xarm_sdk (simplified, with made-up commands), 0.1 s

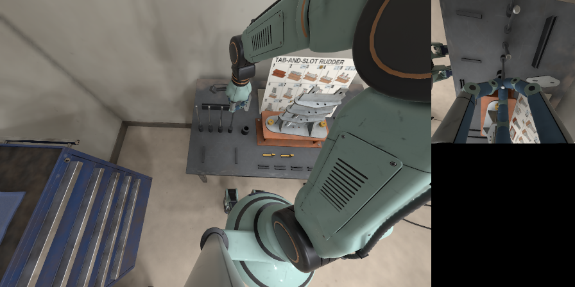R 402 152 988, 0 0 -100, 93 -37 0, 3, tips 0 -9 146, 8 4 146, -9 5 146. Base. Camera 29 213 1500, 37 2 -93, 5 -100 0
arm.set_servo_cartesian([401.6, 151.8, 987.6, -179.7, -0.1, 68.4])
arm.set_gripper_position(17)
arm.move_thumb(0.0, -9.4, 146.2)
arm.move_index(7.8, 4.4, 146.4)
arm.move_middle(-8.5, 5.0, 146.2)
base.move(0.0, 0.0, 0.0)

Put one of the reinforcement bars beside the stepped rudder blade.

arm.set_servo_cartesian([401.6, 151.8, 998.6, -179.7, -0.2, 68.4])
arm.set_gripper_position(54)
arm.move_thumb(0.0, 8.6, 135.2)
arm.move_index(-15.2, -8.6, 129.4)
arm.move_middle(13.5, -8.0, 129.2)
base.move(0.0, 0.1, 0.0)
